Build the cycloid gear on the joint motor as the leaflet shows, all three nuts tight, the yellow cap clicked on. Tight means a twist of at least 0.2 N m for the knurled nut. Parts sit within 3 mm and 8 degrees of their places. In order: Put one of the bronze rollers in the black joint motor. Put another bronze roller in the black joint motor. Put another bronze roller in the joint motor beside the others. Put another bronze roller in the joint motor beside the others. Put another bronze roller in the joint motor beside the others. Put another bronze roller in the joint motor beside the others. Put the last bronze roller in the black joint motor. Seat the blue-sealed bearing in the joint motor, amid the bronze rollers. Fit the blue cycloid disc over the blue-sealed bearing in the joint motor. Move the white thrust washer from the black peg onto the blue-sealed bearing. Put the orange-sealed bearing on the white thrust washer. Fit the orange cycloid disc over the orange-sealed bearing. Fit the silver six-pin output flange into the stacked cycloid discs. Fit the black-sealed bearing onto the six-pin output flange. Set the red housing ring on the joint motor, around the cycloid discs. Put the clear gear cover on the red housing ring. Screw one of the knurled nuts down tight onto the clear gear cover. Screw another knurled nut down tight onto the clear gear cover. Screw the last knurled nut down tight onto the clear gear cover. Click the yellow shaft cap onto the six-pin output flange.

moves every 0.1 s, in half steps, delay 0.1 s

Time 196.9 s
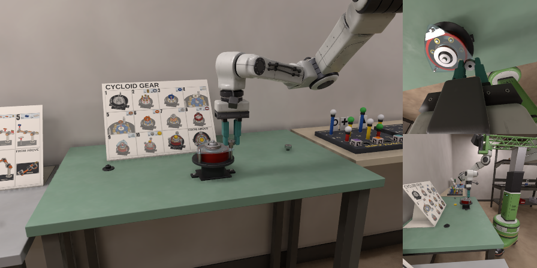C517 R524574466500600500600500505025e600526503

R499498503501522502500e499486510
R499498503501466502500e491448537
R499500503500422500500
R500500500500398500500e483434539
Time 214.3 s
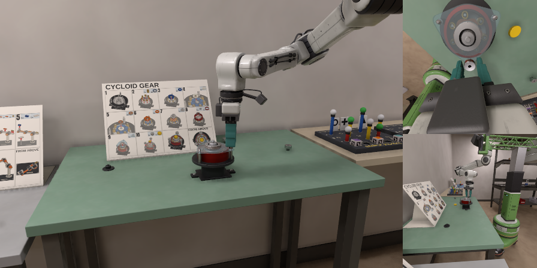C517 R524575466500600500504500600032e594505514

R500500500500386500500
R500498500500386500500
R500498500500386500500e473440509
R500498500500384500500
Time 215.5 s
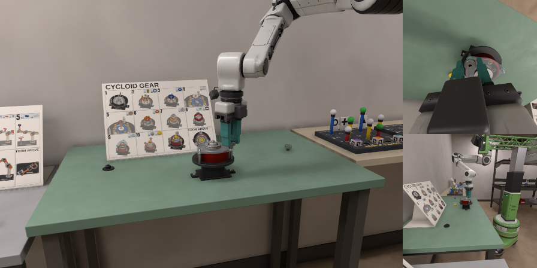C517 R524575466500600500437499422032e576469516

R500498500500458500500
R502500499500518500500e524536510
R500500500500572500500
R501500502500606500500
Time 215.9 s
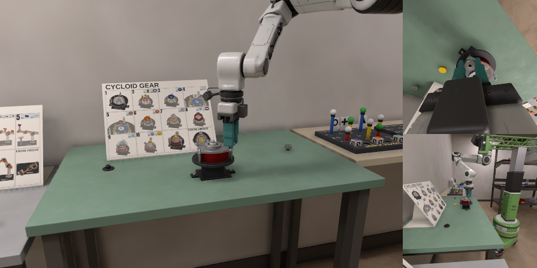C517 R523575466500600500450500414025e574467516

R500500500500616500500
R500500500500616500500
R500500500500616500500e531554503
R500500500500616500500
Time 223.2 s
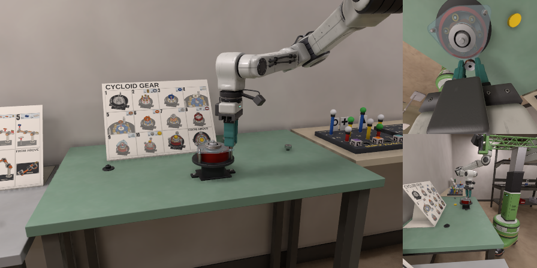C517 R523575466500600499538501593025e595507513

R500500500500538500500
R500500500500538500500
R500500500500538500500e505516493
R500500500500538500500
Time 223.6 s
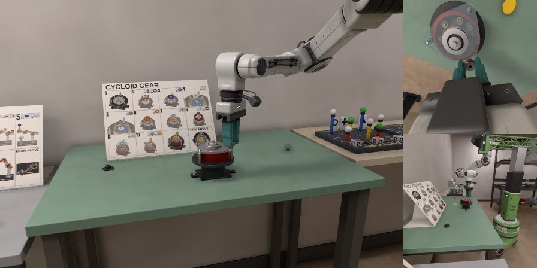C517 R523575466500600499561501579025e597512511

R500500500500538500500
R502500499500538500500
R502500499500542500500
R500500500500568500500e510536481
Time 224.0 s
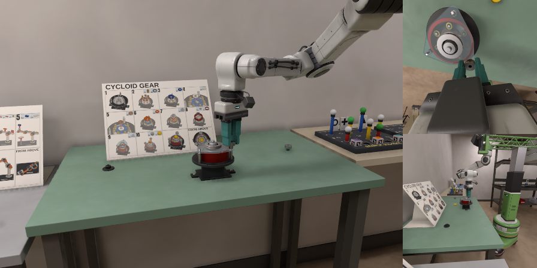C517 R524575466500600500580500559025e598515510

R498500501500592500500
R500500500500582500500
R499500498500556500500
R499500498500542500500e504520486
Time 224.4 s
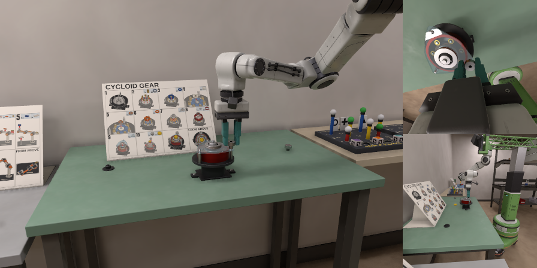C517 R524575467500600500600500509025e600524504

R499500498500540500500
R500500500500538500500
R500500500500536500500
R500500500500522500500
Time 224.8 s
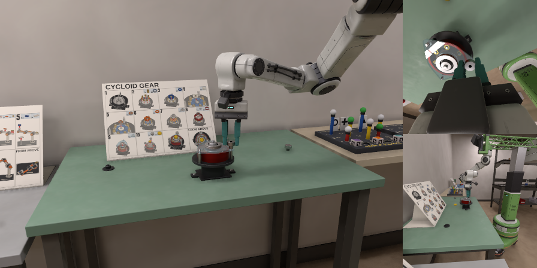C517 R524575466500600500598500481025e601529501

R499500498500508500500
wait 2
R500500500500502500510
R500500500500494500508
R500500500500456500500e494472522
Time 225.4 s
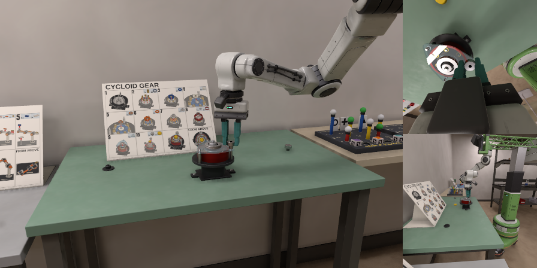C517 R524575466500600500597500474025e601531500

R499500498500412500500
R500500500500390500500e485434543
R500498500500386500500
R500498500498386501500e484434537
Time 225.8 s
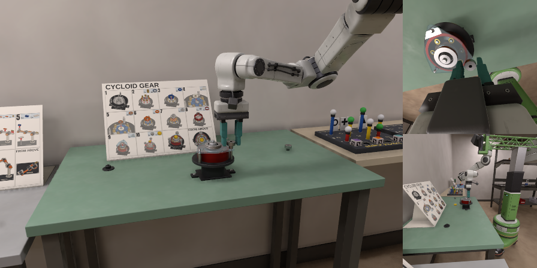C517 R524575466500600500597500525033e599522506

R499500498498386501500
R500500500500388500500e479436528
R502498499500388500500
R500498500500388500500
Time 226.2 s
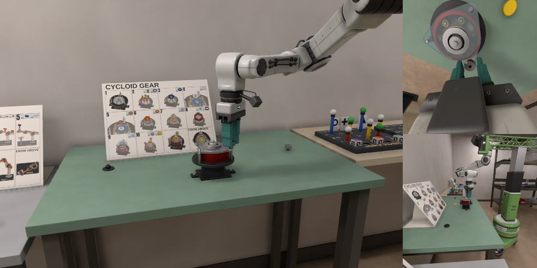C517 R524575466500600500547500588033e595509513

R500500500498386501500e476436518
R500500500498386501500
R500498500500388500500
R500498500500388500500
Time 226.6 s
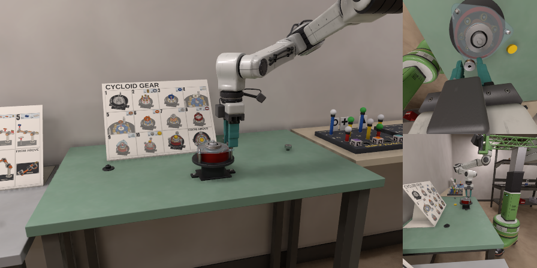C517 R523575466500600500467500594033e590496517

R500498500500386500500e472440507
R503500501500386500500
R500498500500394500467
R500498500500432500500
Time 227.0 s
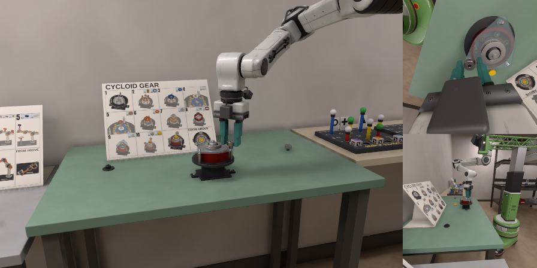C517 R524575466500600500408500540033e584484518

R500500500500472500500
hold
hold
hold
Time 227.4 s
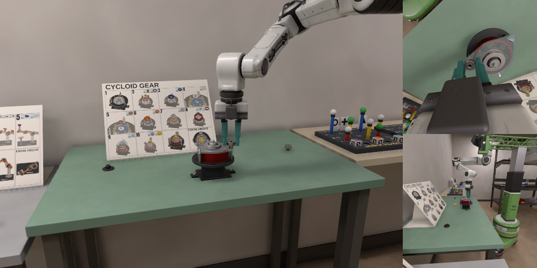C517 R524575466500600500400500510026e582480518

hold
hold
R500498500500546500500e509518500
R500498500500592500500
R499498498500614500500e530552499
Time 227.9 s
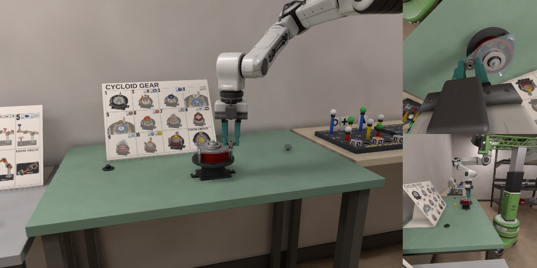C517 R524575466500600500402500521025e583481518

R499500498500614500500
R498500501500614500500
R498500501500614500500e524558489
R498500501502614499500
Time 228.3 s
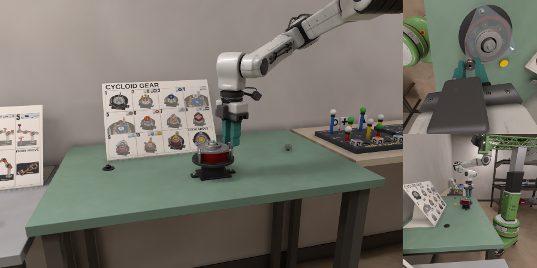C517 R524575466500600499448500586026e590493517

R501500502501610497500
R501500502499584498500e518544487
R501500502500556500500
R498500501500542500500
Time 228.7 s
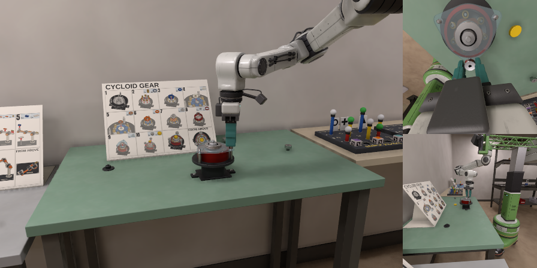C517 R524575466500600500520500598026e594504514

R500500500500538500500
R500500500500538500500
R500500500500544500500e508518493
R500500500500494500500
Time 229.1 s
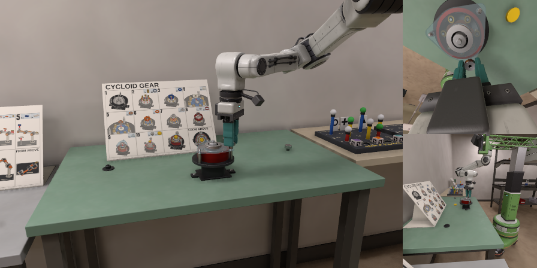C517 R523575466500600499547500588025e596509512

hold
hold
hold
hold
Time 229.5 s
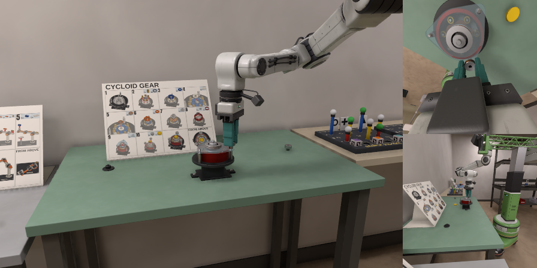C517 R523575466500600499545501589025e595508513

R502500499500530500500
R502500499500560500500
R500500500500576500500
R500500500500578500500
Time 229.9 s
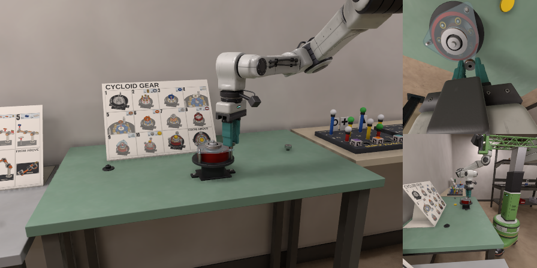C517 R524575466500600500567500574026e597512511

R500500500500578500500e511542478
R500500500500578500500
R499500498500578500500e508536477
R499500498500578500500e504514491
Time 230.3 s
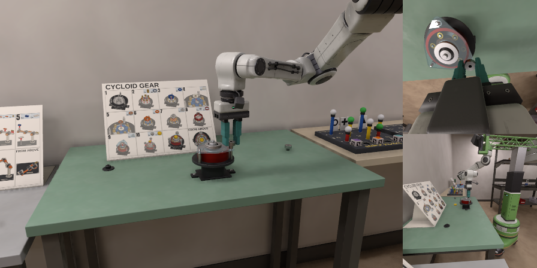C517 R524575466500600500596500527026e599521507

R500500500500578500500e502510492
R500500500500572500510
R499500498500546500507
R499500498500518500500
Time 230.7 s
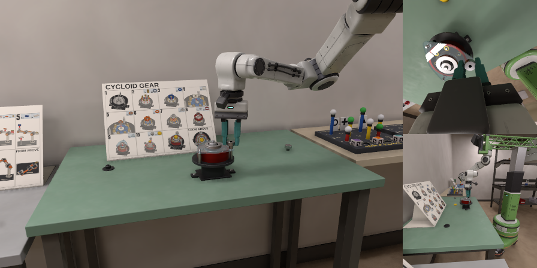C517 R524575466500600499597500475025e600525504

hold
hold
hold
hold
hold
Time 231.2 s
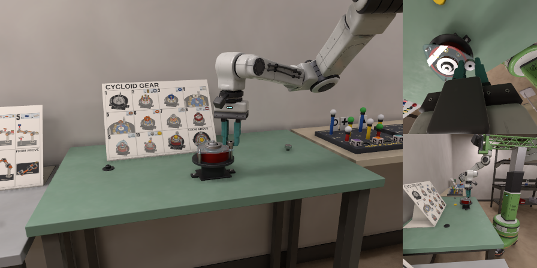C517 R524575466500600500596500472025e601527503

hold
hold
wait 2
R500498500500464500500
R500498500500426500500e490454531
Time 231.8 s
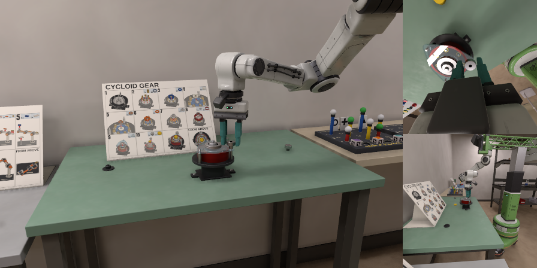C517 R524575466500600499596500472033e601527503

R501498502500410500500
R500500500500408500500
R500500500498408501500e485448527
R500500500498416501500
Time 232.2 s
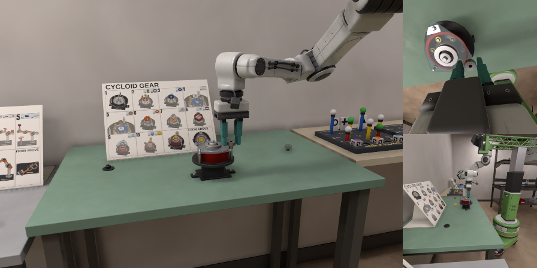C517 R523575466500600500595500530033e598517508

R501498502500446500500
hold
hold
R500500500500500500467
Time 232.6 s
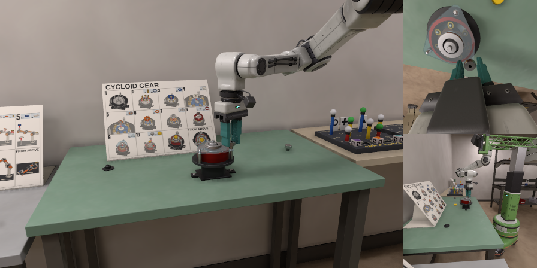C517 R523575466500600500576500566033e596511512

hold
hold
hold
hold
hold
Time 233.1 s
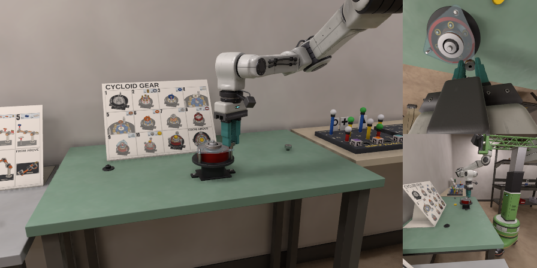C517 R523575466500600500575500566025e596511512

R502498499500506500500
R501498497500528500500
R499498498500552500500e509526488
R500498500500566500500
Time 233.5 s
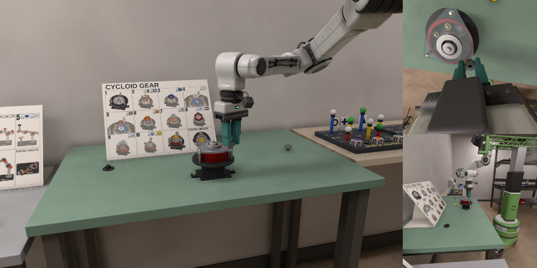C517 R524575466500600500583500556025e597512511

R500500500500572500500
R500500500500572500500e512538480
R500500500500570500500
R499500498500568500500
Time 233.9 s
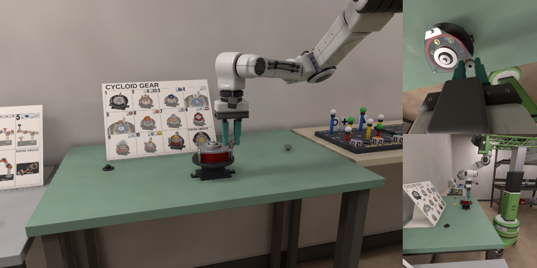C517 R524575466500600499600500508025e599520507

R499500498500564500500
R498500501500542500500e504520486
hold
hold
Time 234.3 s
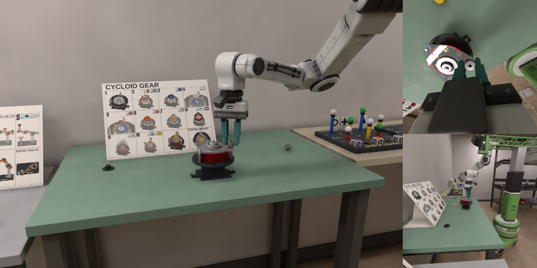C517 R524575466500600499596499472025e601526503

hold
R500500500501510502500
R500500500501520502500
R499500498500524500500
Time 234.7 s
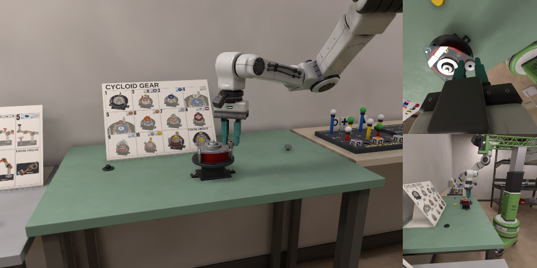C517 R524575466500600499594500467025e601527503

R499500498502524499500
R498500501502524499500
R498500501500524500500
R500500500500494500500
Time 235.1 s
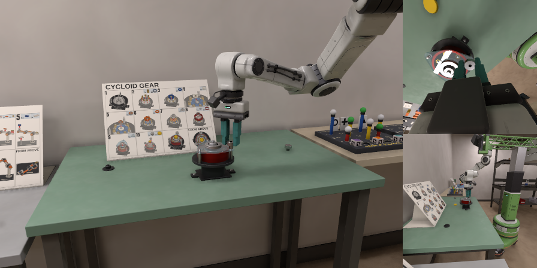C517 R524575466500600500588500453025e601530500

hold
hold
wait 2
R500500500500500500510
R500500500500500500508
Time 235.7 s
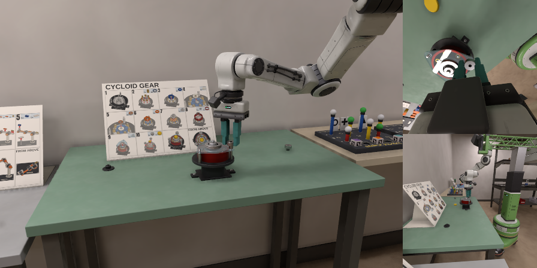C517 R524575466500600500590500456024e601530500

hold
hold
R500498500500490500500
R500498500500464500500e496476518
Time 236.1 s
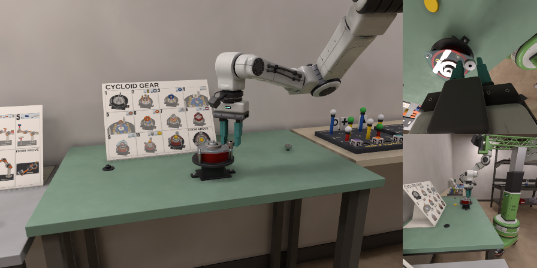C517 R524575466500600500590500456032e601530500

R502500499500438500500
R502500499500424500500
R500498500498422501500e492454530
R500498500498424501500
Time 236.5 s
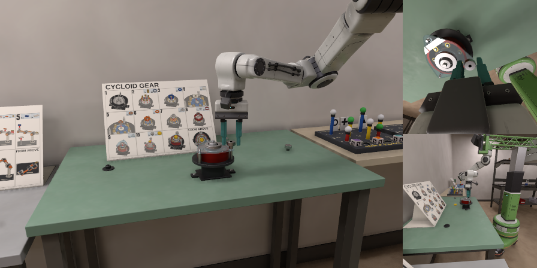C517 R524575466500600500600500500032e600524505

R500500500500434500500
R499500498500460500500
hold
hold
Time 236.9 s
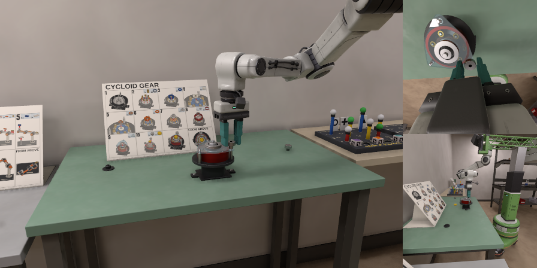C517 R524575466500600500593500537032e598517509

R500498500500502500467
hold
hold
hold
R500500500
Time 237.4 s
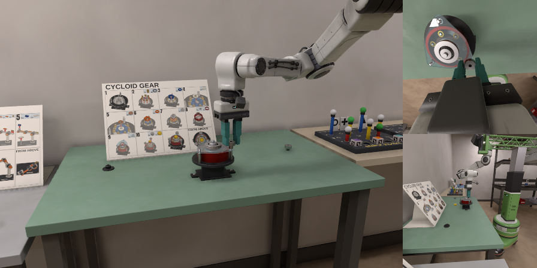C517 R524575466500600500593500537026e598516509

hold
R500500500500508500500e500500500
R500500500500536500500e505514493
R500500500500564500500
R500500500500576500500
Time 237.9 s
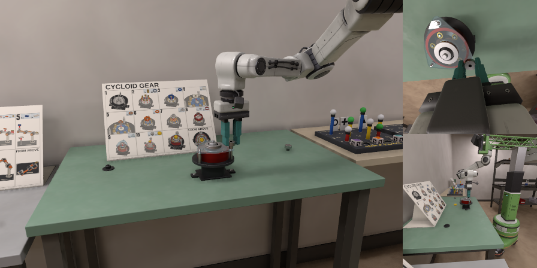C517 R524575466500600500596500527025e598517508

R500500500500578500500e510544474
R500500500500578500500
R500500500500568500510
R499500498502540499507
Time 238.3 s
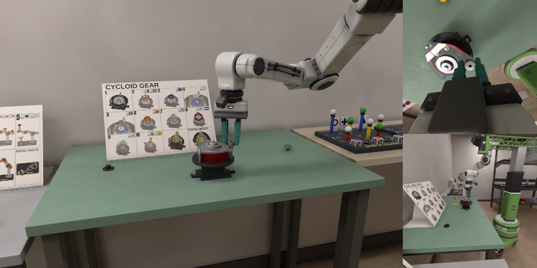C517 R524575466500600499596500472026e601527503

R499500498502514499500
hold
hold
hold
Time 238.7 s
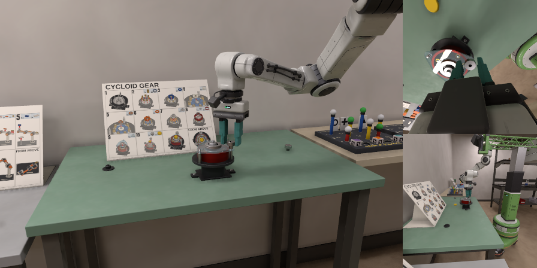C517 R524575466500600500589500455035e601530500

hold
hold
R500478500
R505456504500498500511e498482513
R522454522501490502500e520460528
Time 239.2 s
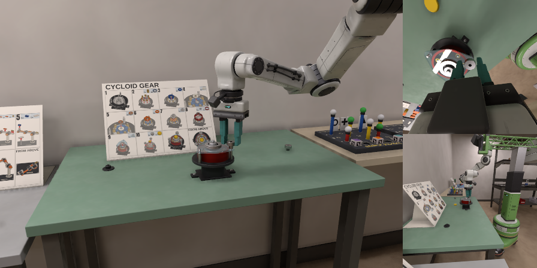C517 R524573466501600500590499455033e600530501

R542470543501480502500e551434542
R560498558500472500500e581436537
R570520566499466498500e598452518
R573532572499464498500e603464504
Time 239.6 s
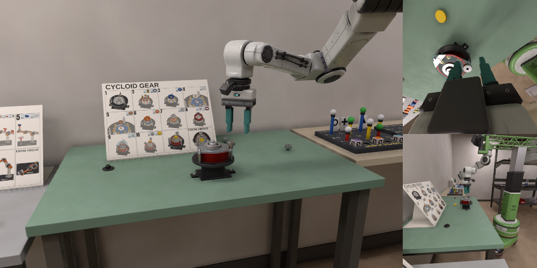C517 R531567474500600501595501467044e610519507

R574532573500464500500e601462496
R574532573500464500500e597474484
R574530573500464500500e589478479
R573532572500464500500e580470483
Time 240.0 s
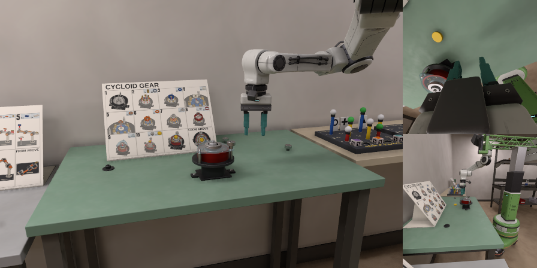C517 R547574489500600500600500493044e631512506

R574532573500464500500
R574532573500462500500
R573532572500462500500
R573530572500464500500e545462486
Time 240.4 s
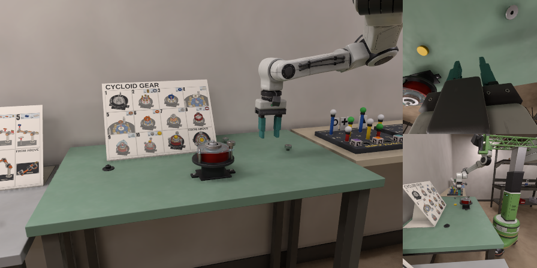C517 R562581505500600500598500520044e646505503

R573530572500464500500e538458490
R568528567500466500500
R559526561502470499500
R545520543502478499500
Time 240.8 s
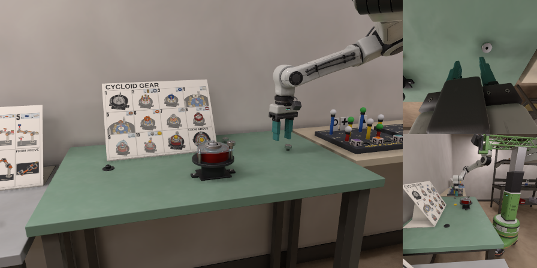C517 R577588520500600499590501545044e655497500

R531512531500486500500
R516506516500492500500
hold
hold
